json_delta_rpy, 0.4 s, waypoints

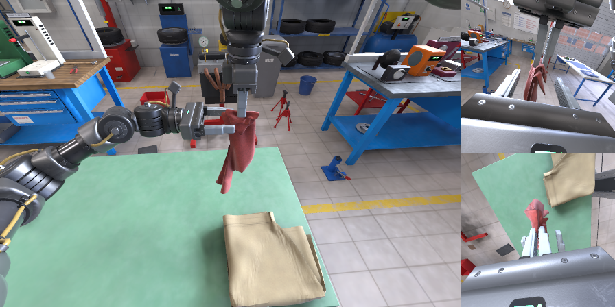R 528 -28 1267, 0 0 -100, -100 -1 0, 5. L 527 3 1240, 1 -100 0, -100 -1 0, 70. Base. Head 0 45. Camera 132 0 1508, 71 0 -71, 0 -100 0

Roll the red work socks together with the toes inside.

{"right": {"position": {"x": -0.1, "y": 0.1, "z": 0.2}, "rotation": {"roll": 0.0, "pitch": 0.0, "yaw": -0.1}, "grip": 0.03}, "left": {"position": {"x": -0.5, "y": -31.1, "z": 0.3}}}
